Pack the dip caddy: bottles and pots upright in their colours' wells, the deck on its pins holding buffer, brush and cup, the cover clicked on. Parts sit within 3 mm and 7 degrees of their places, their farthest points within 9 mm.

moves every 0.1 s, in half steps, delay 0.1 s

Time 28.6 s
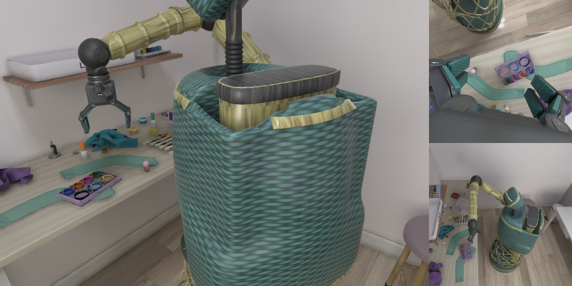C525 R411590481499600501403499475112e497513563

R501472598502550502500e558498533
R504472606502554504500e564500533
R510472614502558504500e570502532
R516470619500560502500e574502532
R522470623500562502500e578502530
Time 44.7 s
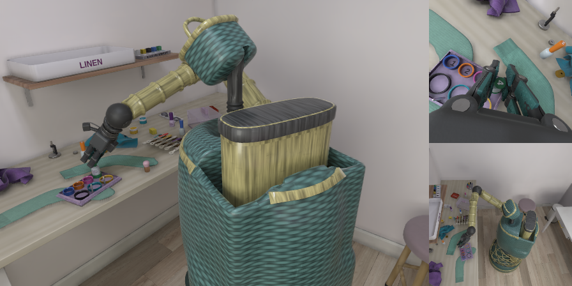C525 R380632504437576514522500598017e504559573

hold
hold
R500500498
R500504498
R500506498
R500498500500500500500
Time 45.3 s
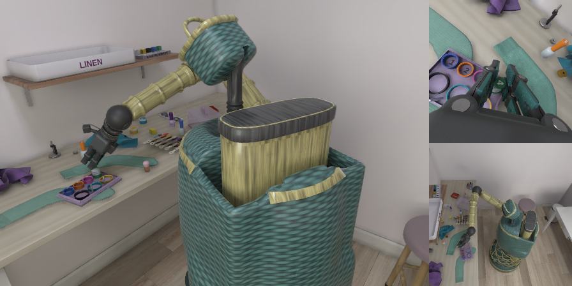C525 R380633504437576514522500598017e504559573

R500496498
hold
hold
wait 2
R500500498498500500510
R500500498498500500506
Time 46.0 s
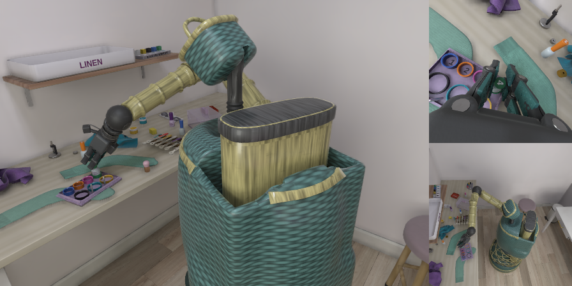C525 R380633504437576514522500598017e504559573

R500500500500500500500
hold
hold
hold
R500478500
R500456500
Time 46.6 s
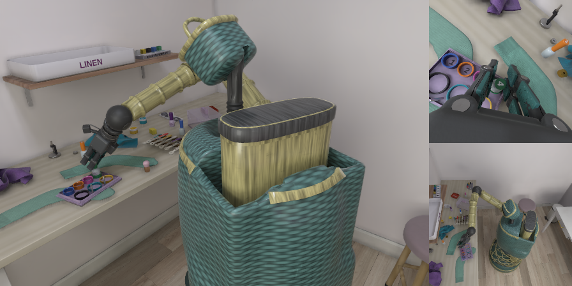C525 R380633504437576514522500598023e504559573

R502440504498498500500
R505438514498496498537
R508454536500492494500
R513478555500488492500
R516496579497484490500
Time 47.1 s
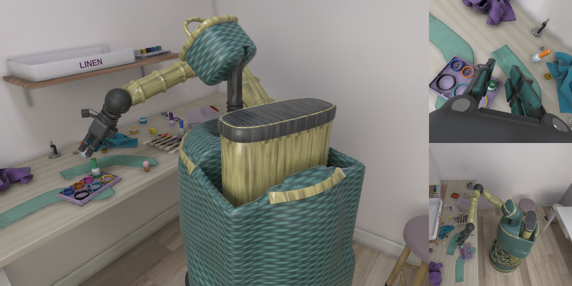C525 R381618510439578511517500598056e513555576

R521506595497480486500e557552551
R523512599499478486500
R521516599499478486500
R521518597499478486500
R523518599501478486500
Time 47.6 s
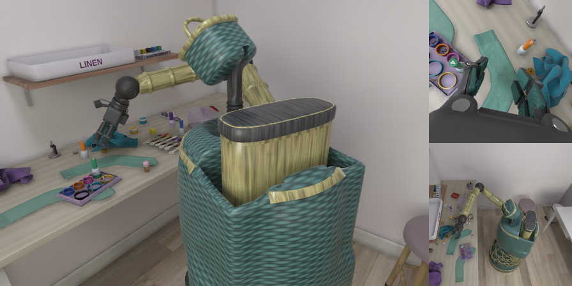C525 R387621536448585498498501600060e527569588

R523520599503478486500
R521520599503478486500
R521522597503478486500
R521522599503480486500e511540515
R521526597505480486500
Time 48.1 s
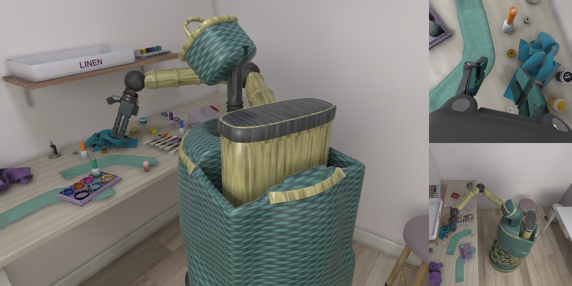C525 R393627563461591490477501597060e534581593

R517532595505480486500
R511530596505480486500
R505526598507478488500
R501518600507478488500
R499510602507478488500
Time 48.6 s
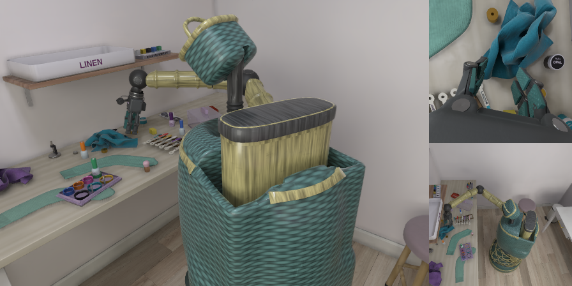C525 R396634588473596487459501591060e532587595

R497506602509478487500
R495504602511480487500
R495502602511480487500
R495502602511478487500
R495502602511478489500
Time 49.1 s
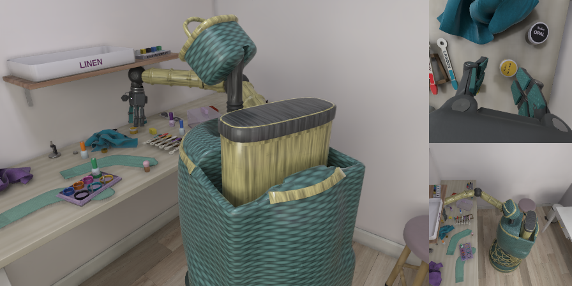C525 R396636619489599490439501579060e516589591

R495500602513478489500
R495500598513480489500
R495498586512482491500
R495498566512486493500
R496498544510492495500
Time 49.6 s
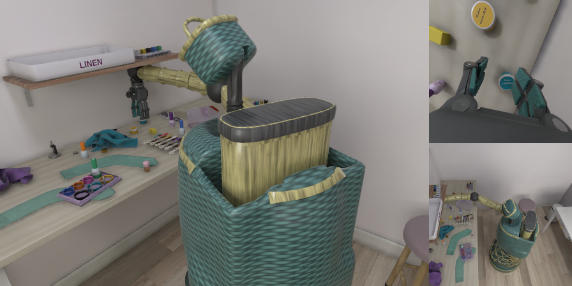C525 R396637644498600496426502567060e500591584

R497498522506496498500
hold
hold
hold
hold
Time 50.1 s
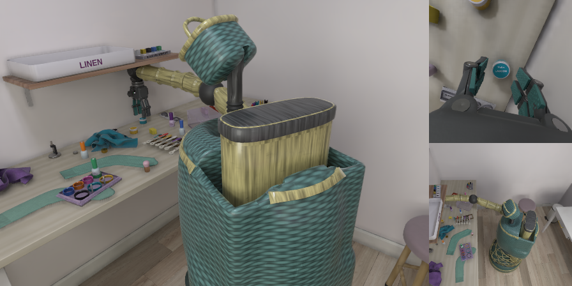C525 R395637650500600499423501564060e493592581

hold
R498514500
R498528500
R498530500
R500520500500500500474
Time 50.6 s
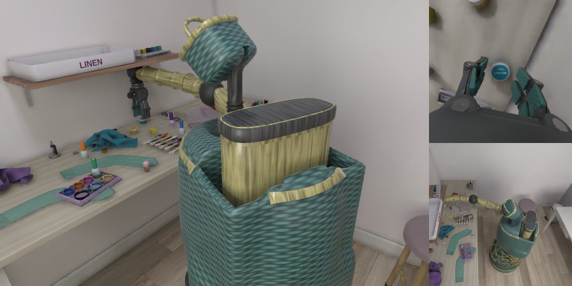C525 R395641650501600499423501564060e494594582

R500510498
hold
R500502500
hold
hold
R500500500500500500495
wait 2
R509490489
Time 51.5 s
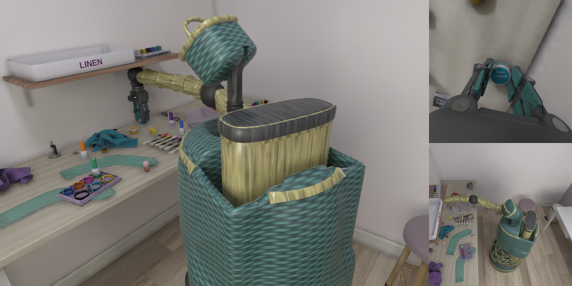C525 R395643650500600500423501564038e494595582

R523480479500502500500
R546476464500506500500
R563480445500508500500
R577486434498510500500
R580490430496512500500
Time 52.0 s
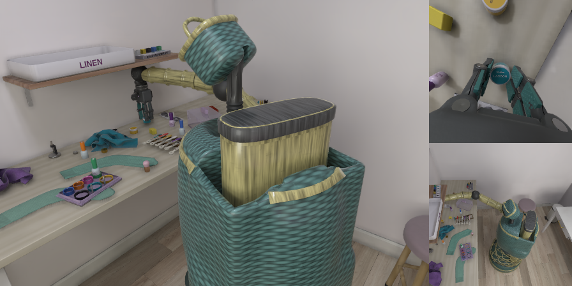C525 R404640642501600501426500567038e512589589

R580494426496512500500
R580494426498510500500
R580492424498510500500e599492513
R572490420496512498500
R550482413496512498500
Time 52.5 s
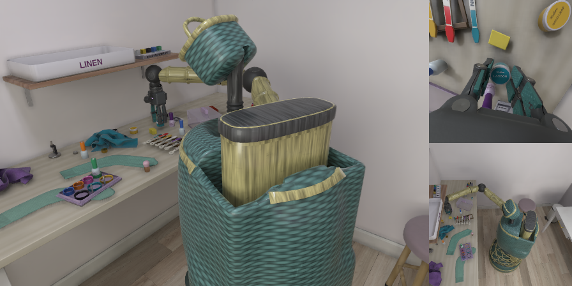C525 R426638622500600501433499574038e544584596

R525470405498512498500
R499464400498510498500
R479464399498510500500
R467472400498512500500
R463478398498512500500
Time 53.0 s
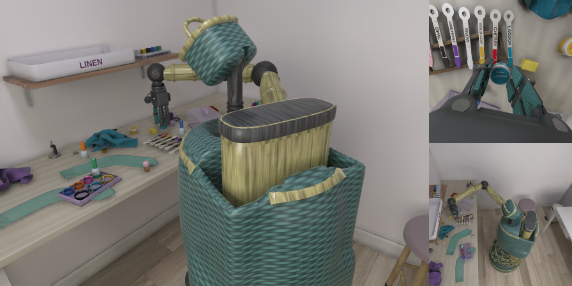C525 R431630596500600500441500581038e551577594

R461484398498510500500e453480488
R461486400500510500500e451482489
R461486400500510500500
R461486398498510500500
R461490398498510500500
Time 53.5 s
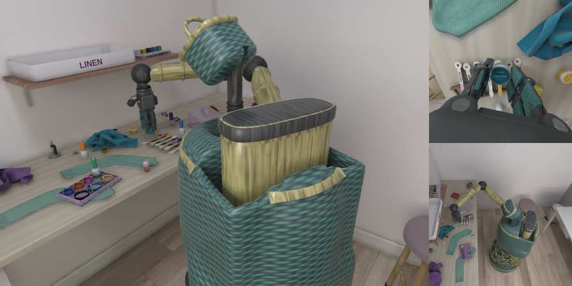C525 R420626569500600500450500587038e539570590

R461490400500510500500
R461490400500510500500
R461490400498510500500
R461492400498510502500
R461492400500510502500
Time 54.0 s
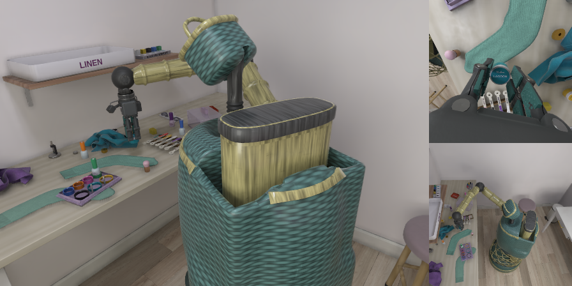C525 R409623538501600500460501592038e519560581

R463494400500510500500e434482463
R461494400498512500500
R461496402498512500500
R463496400500510500500
R463500398500510502500
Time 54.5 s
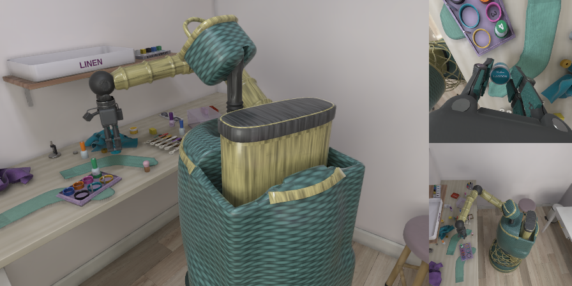C525 R399621513501600500469501595038e504555571

R461506402500510502500
R465520410498510500500
R470534421498508500500
R479536447
R488530471500502502500
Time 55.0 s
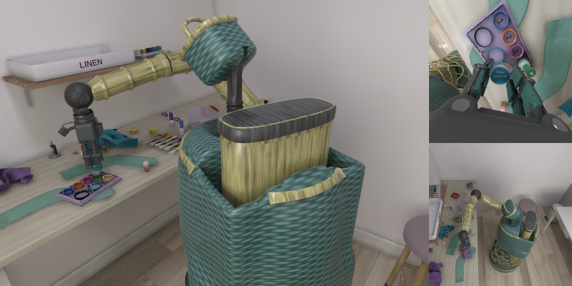C525 R389625487501600500478500597038e486552557

R495518488
hold
hold
hold
hold
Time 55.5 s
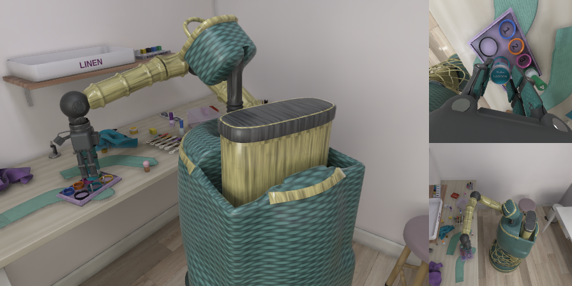C525 R387630483500600500479500598038e483553555

R500514500
R500530500500502500500
R498538500
R500534500
R500526500
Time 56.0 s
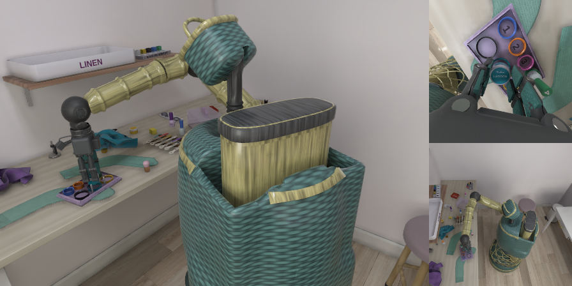C525 R387635483500600500479500598038e481555555

R500518500
R500514500
R500512500
R500508500
hold
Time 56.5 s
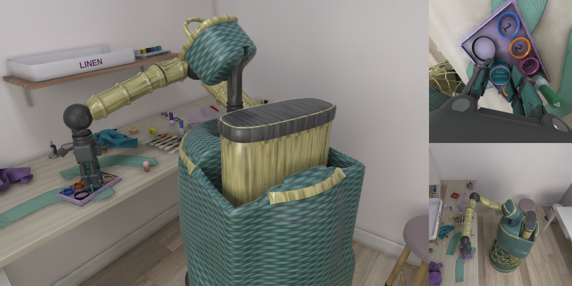C525 R387640483500600500479500598038e480557556

hold
R500502500500500500510
R500500500500500500508
hold
hold
hold
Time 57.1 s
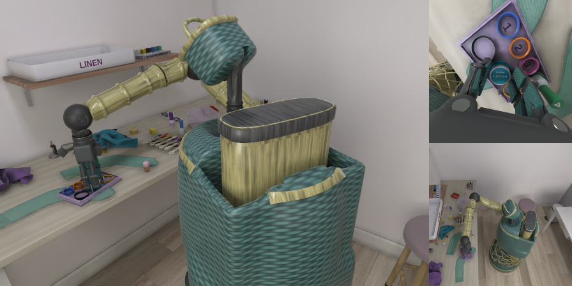C525 R387640483500600500479500598046e480557556

hold
hold
R500478500
R502456504500498500500
R505434514500496500500
R510426530500494500513
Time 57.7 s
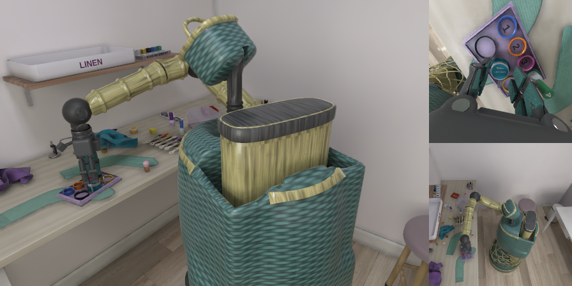C525 R388634484500600500478500598047e482556556

R517438551500490500500
R522458569500484500500
R526480585500482498500
R529496593500480498500
R529506597500478500500
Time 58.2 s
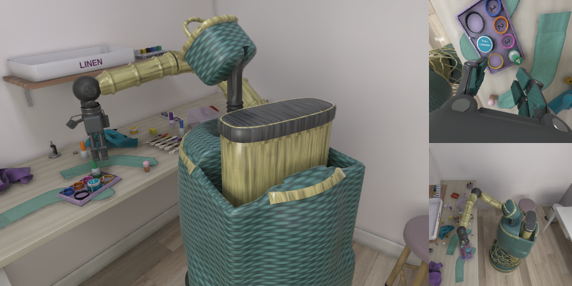C525 R393622502500600499466501594059e494554564

R529508599500478500500
R531510598502480498500
R529512597502480498500
R529514595500480500500
R529516599500478500500e554538541
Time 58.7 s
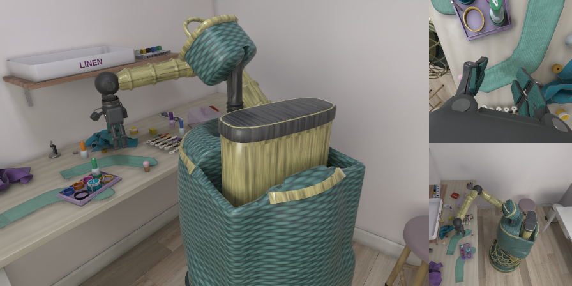C525 R402625532500600499446501584060e513563580

R529516597502478500500e552536537
R527516595502480500500e550532531
R527516595502480500500
R523520597500478500500
R513522597500478498500
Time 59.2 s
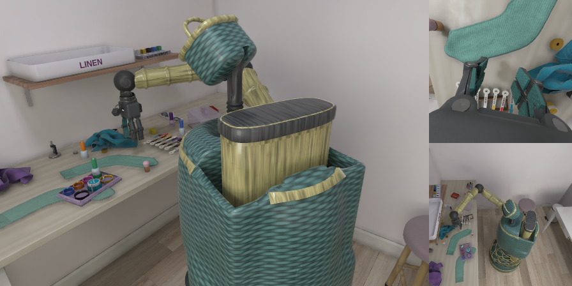C525 R409629556500600499431500572059e524571587

R499524598502480498500
R483526595502480500500
R473528592502480500500
R463522592502478500500
R457512590502478500500
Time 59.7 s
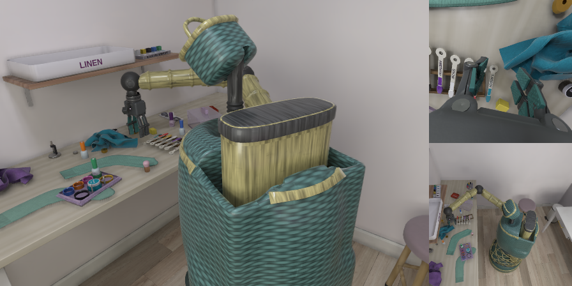C525 R405637585501600499416501555059e525582591

R455506590502480502500e456528496
R455502590502480502500
R456500584502480500500
R460498578502482500500
R469498558502486502500
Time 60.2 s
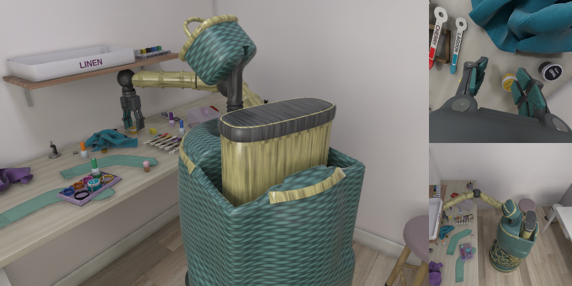C525 R394638609501600499407502538060e511587589

R480500537502492502500
R489498517502496502500
hold
R498498500502500500500
hold
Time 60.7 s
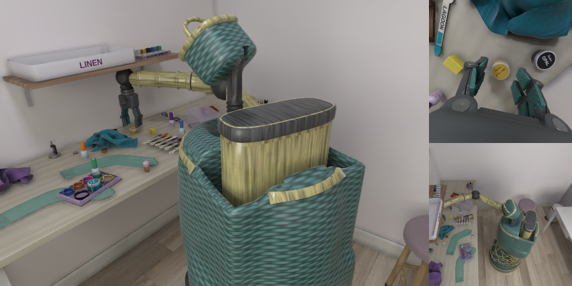C525 R391638615500600499406501534060e508589587

R500502498
R500514500
R500524502
R500524502
R500518500500500500474
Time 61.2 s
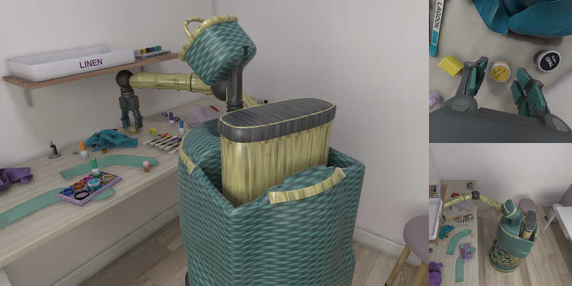C525 R391642615501600500406501534059e508590588

R500510498
hold
R498502500
hold
R500502500500500500494
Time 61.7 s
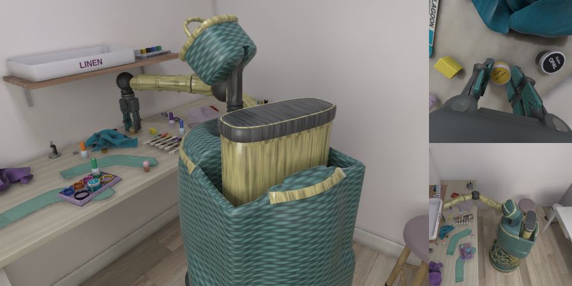C525 R391643615501600500406501534038e508591588

hold
R500498500502500502500
R500488500504500506500
R500476500509500510500
R498472500515500515500
R498474500519500523500
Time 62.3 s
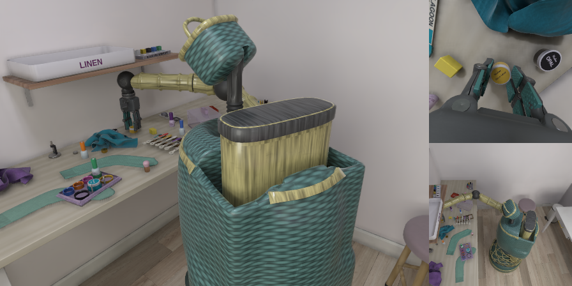C525 R391641615497600503406496534038e511589589

R498480500521500527500
R500484502522500529500
R498486500524500531500
R498484500524500529500
R500484494519498525500
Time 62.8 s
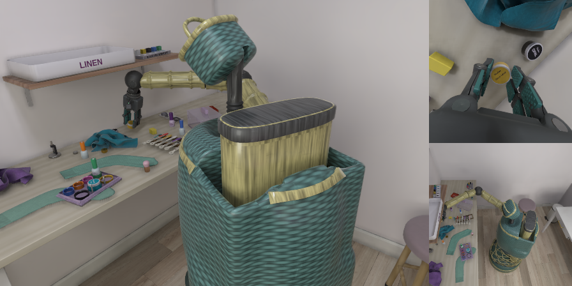C525 R390636615472593524411466530038e526585593

R499484482515498521500e538500508
R500480462511500513500e524494503
R501476438506500508500e512482497
R502472416e502472492
R503470402502500500500e493468488
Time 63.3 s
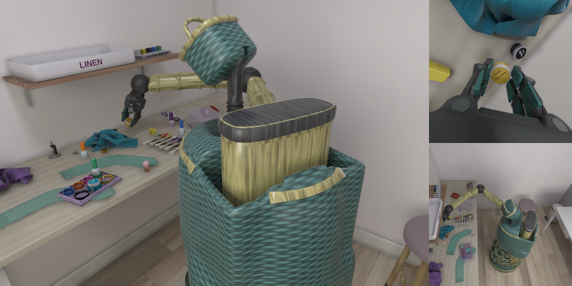C525 R390630605457583536418447523038e535581593

R502474394
R502476392
R502478392498498498500
R502482392498498496500e473472483
R502484392493500490500e463474482
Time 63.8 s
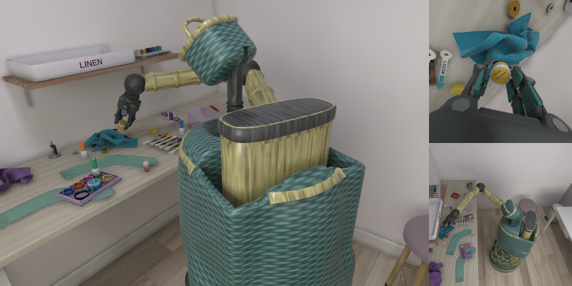C525 R391623579457583536418447523038e532573590

R502486392489500487500
R502486390485498483500
R502488388483498481500
R502490390483500479500
R504490390483500479500e440488471
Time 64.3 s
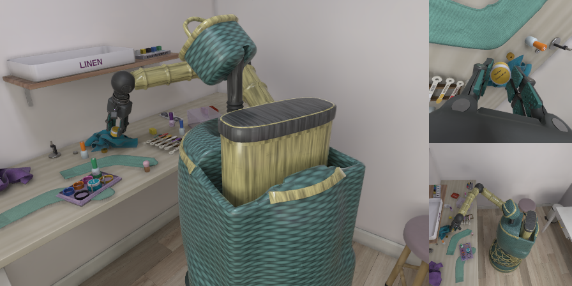C525 R392619549467590527412460527038e520565584

R504492390483498479500
R504494390481498477500
R502494390481500477500
R502498390483500479500
R502502394483498481500
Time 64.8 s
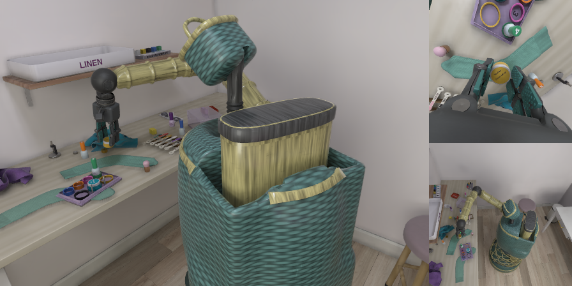C525 R394617518486598512406483531038e504562575

R503508404483498481500
R502516428487500487500
R502520456492500492500
R501512482496500496500
R500504494
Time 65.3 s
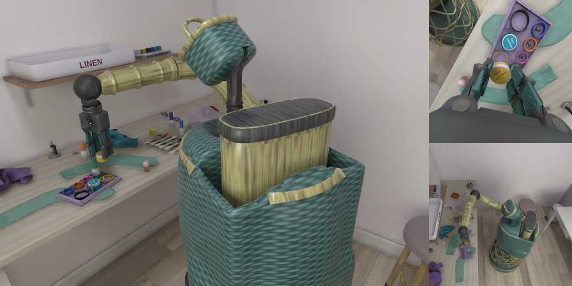C525 R394620496500600501405500531038e491563568

hold
hold
R498522502e496518508
R498546502
R498568502
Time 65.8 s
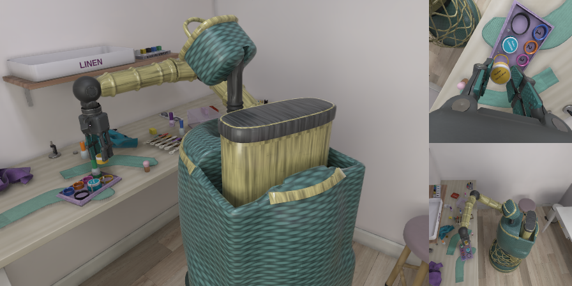C525 R394624495500600500405500531038e489567569

R500572500
R500558500
R500538500
R502526500
R500518500
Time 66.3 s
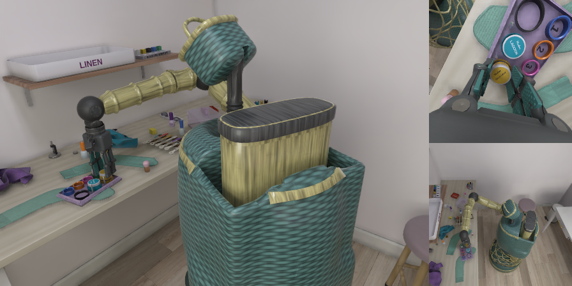C525 R394638496501600500405501531038e488572571

R500508500
hold
hold
R500502500500500500510
R500500500500500500508
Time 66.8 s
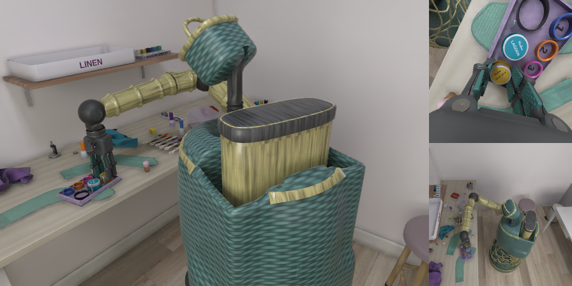C525 R394640496500600500405500531039e488573571

hold
hold
hold
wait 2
R500476500
R500450500
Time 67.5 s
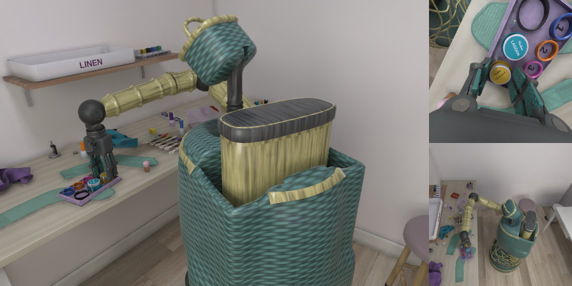C525 R394640496500600500405501531047e488573571

R502428504
R503424514500498500513
R506438536
R511462558500498500500
R514486583500496500500
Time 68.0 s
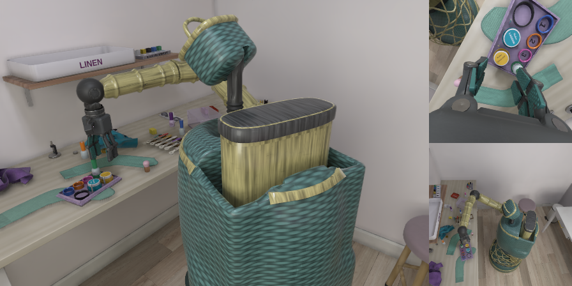C525 R395623501500600500405500530060e492566571

R517502599500494498500
R520512607500494498500e552532543
R520516607500494500500
R520518607502494500500
R518520605502494500500
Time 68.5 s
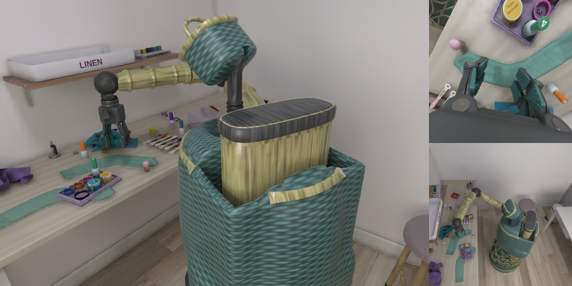C525 R400624529500600499403500525060e507572581

R517520603500494500500
R520520605500496500500
R520520605502496500500
R518520605502494500500
R518524605502494500500e535532520
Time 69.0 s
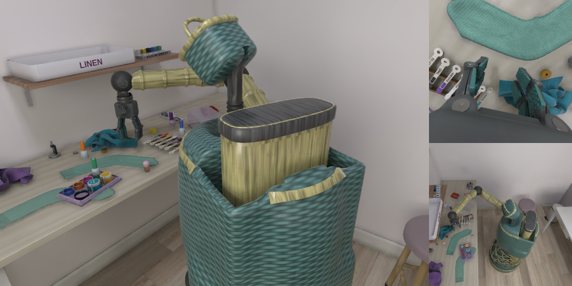C525 R405630559500600500402500520060e520579589

R517526603502494500500
R517524603500494500500
R517522603500494500500
R520516605502496500500
R518508605502496500500
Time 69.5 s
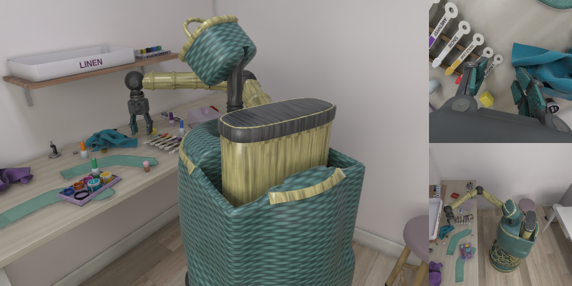C525 R410637588500600499401501514060e529587594

R511502604502494500500
R501502598502494500500
R478500577502494500500
R451498551502494500500
R421498520502492500500
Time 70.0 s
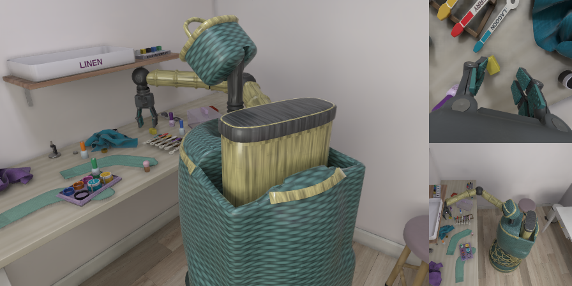C525 R408638614501600499400501508060e525590594

R400498499502494502500e396510471
R389498486502494502500
R389498480502494500500
R391498478504494500500
R399500479504494502500
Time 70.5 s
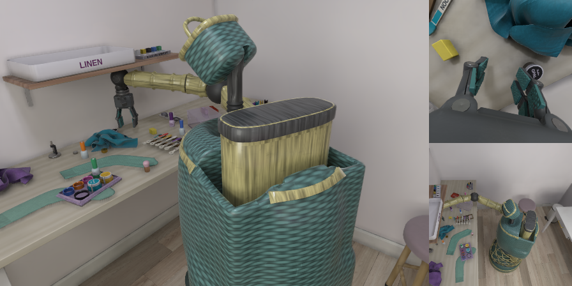C525 R383638613501600499400501502060e501592585

R423500484
R449498489502498502500
R474496491
hold
R498498498
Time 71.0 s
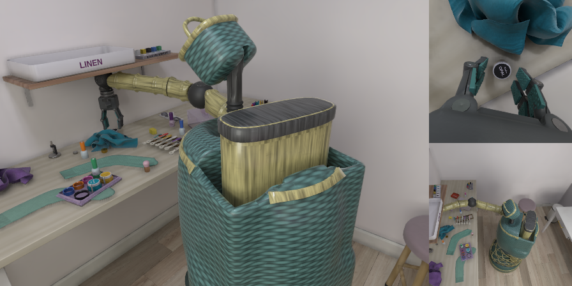C525 R368638610501600500400501500060e482593574

hold
R498500498
hold
R500506500
R498520500
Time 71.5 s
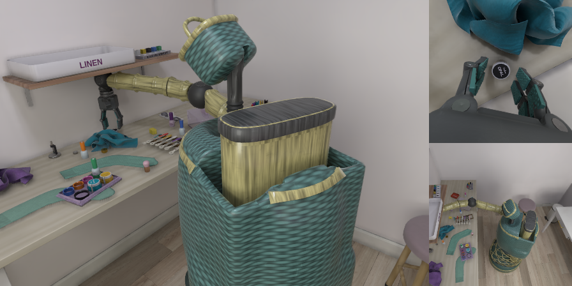C525 R368638610500600500400500500060e482593574

R498526500
R498522500
R500514500500500500474
R500508498
R500504500
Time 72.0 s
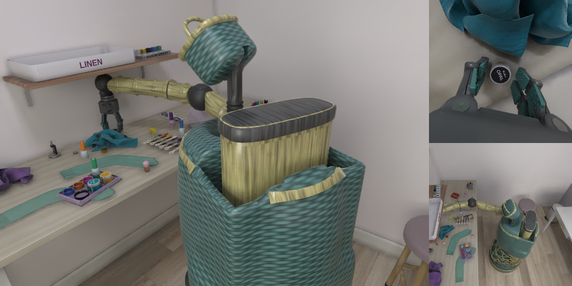C525 R367643610500600500400500500050e482595574

hold
hold
R500500498500500500494
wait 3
R500486500502500502500
R498470500504500506500
